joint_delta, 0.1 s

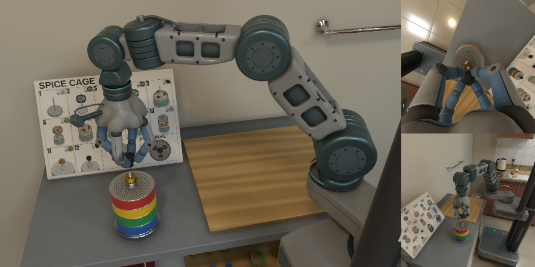R joints -17 -53 34 66 0 81 88, 376 485 228, 0 -1 -100, 95 -31 0, 24, tips 0 -21 157, 22 0 157, 0 22 157, -22 0 157. Torso joints 573. Base. Camera -318 449 744, 81 -16 -56, -20 -98 -1

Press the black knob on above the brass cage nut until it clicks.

R503493507512498478506486t500519490i472500484m500471483r528500484 B500500500
